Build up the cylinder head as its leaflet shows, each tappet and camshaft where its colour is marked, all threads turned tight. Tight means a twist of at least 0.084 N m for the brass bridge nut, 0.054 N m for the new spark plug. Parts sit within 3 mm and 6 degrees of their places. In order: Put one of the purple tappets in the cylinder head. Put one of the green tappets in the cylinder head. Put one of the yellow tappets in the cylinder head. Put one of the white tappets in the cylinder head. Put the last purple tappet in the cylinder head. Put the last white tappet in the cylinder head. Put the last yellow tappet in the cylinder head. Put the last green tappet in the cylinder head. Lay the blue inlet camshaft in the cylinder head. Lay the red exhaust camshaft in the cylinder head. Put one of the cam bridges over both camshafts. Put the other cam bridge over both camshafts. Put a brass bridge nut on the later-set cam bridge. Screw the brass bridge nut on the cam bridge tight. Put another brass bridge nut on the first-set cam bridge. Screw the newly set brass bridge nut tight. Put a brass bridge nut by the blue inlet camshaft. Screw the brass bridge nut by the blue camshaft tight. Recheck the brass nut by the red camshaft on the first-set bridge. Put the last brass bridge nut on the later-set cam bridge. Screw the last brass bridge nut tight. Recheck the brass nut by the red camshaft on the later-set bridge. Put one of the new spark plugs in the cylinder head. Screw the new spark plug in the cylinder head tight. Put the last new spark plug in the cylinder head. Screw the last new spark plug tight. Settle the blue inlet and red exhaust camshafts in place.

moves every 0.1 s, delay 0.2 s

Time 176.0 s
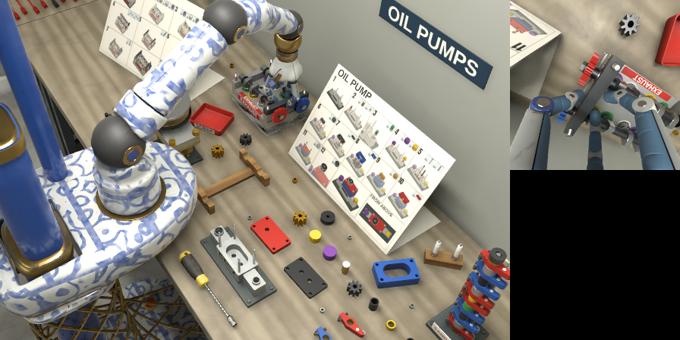C548 R525781571499600499444501583031t500473647i520512646m481511648e486677514

R501494500m492500498
R500486500m492502498
R492477504500499500500m498503499
R481471510500496500500m504502500
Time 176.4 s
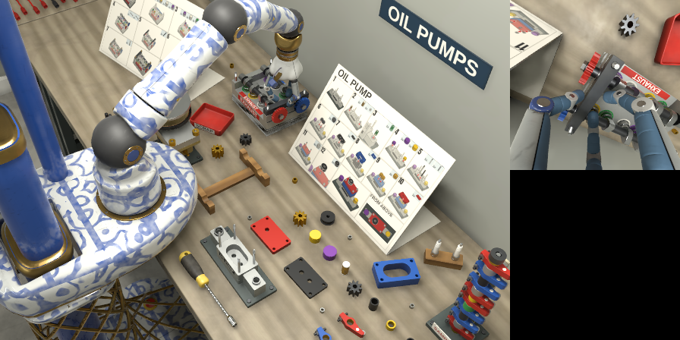C548 R525779571499600498444501583034t500473647i519512646m476510646e486677513

R466474517500492501500m506500501
R454480521500488501500
R447487521500484500500
R444492518500480500500
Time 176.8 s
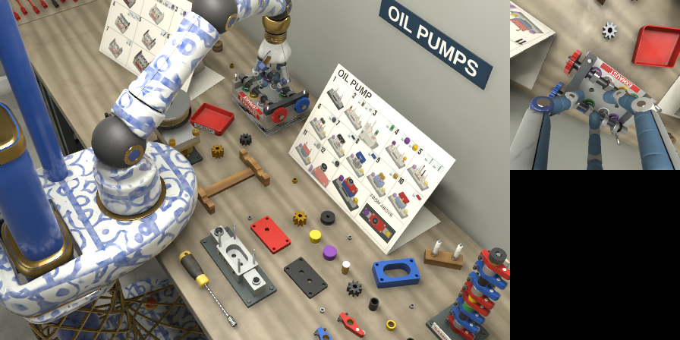C548 R514768577499600499437500577033t500473647i519511646m478512646e481670513

R443497515500477501500
R443500513500475501500
R442501510501473500500
R442503507501471500500
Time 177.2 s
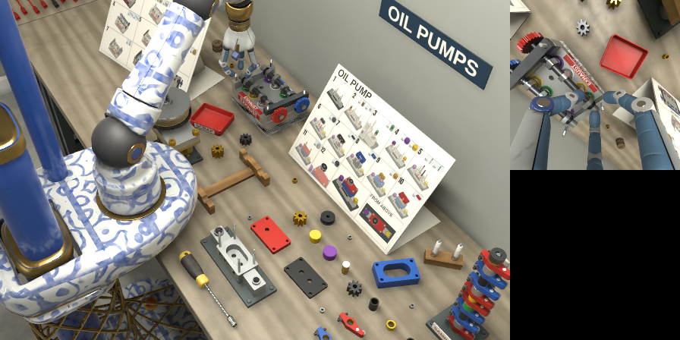C548 R489766585499600499415500553032t500473647i519511646m480511646e471664516

R443505504500471501500
R443506503500471501500
R443508499500471500500
R443510496501472500500
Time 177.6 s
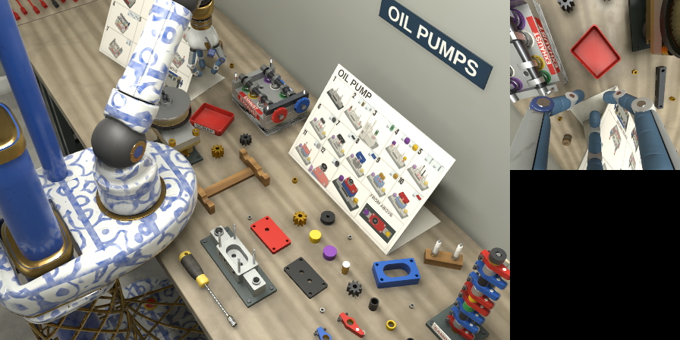C548 R463767588500600499401500512032t500473647i519511646m480511646e464662519

R443512494501474501500
R444514491500476501500
R445517488500479500500
R448520487500482500500
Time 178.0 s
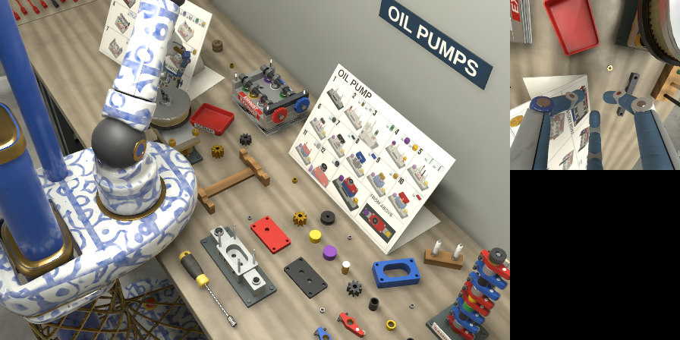C548 R437772586500600500405500470032t500473647i519511646m480511646e456662522

R456524486500487500500
R465526487500492500500
R477523491500496501500
R488519495500498501500
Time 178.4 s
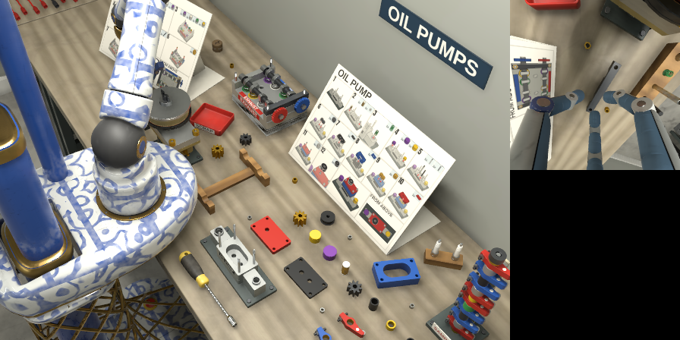C548 R416782580501600500415501448032t500473647i519511646m480511646e446664527

R496513497
R499507499
R500502500501500500500
hold
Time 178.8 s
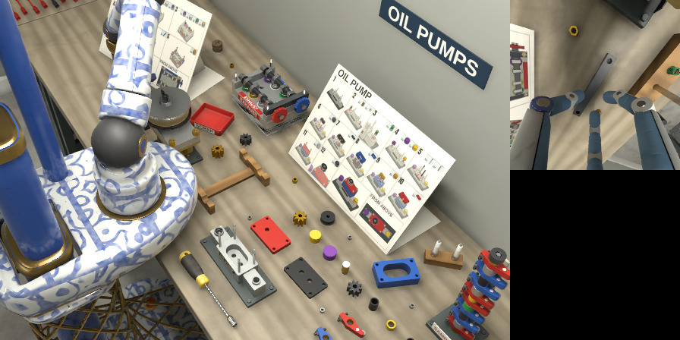C548 R411790578500600500417500445032t500473647i519511646m480511646e442668531

hold
hold
hold
R500504500t500497500i506503500m495504500
R500508501
